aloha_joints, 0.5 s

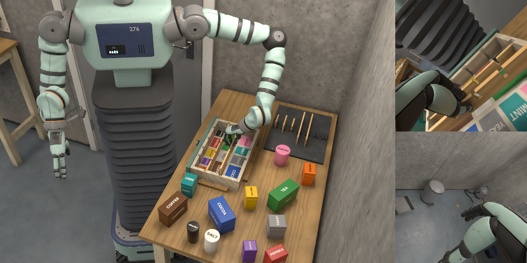R joints 18 13 -9 125 53 -129 66, 427 -192 264, 0 0 -100, 100 0 0, 81, tips 13 -10 103, 18 89 104, 3 90 105. L joints 1 82 -47 104 -86 63 50, 188 383 80, 1 2 -100, 36 93 2, 2, tips 13 -31 105, 18 -44 106, 4 -46 105. Torso joints 410. Base. Camera 1251 149 1136, -73 6 -68, 8 100 1
[0.019, 1.425, -0.817, 1.811, -1.504, 1.106, 0.866, 0.02, 0.013, -0.031, 0.105, 0.018, -0.044, 0.106, 0.004, -0.046, 0.105, 0.313, 0.232, -0.162, 2.179, 0.932, -2.259, 1.154, 1.00, 0.013, -0.010, 0.103, 0.018, 0.089, 0.104, 0.003, 0.090, 0.105, 0.410, 0.000, 0.000, 0.000]

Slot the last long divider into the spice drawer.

[0.015, 1.416, -0.818, 1.803, -1.503, 1.097, 0.857, 0.00, 0.016, -0.044, 0.101, 0.017, -0.039, 0.104, 0.004, -0.045, 0.104, 0.313, 0.232, -0.162, 2.178, 0.932, -2.258, 1.154, 1.00, 0.013, -0.010, 0.103, 0.018, 0.089, 0.104, 0.003, 0.090, 0.105, 0.410, 0.000, 0.000, 0.000]
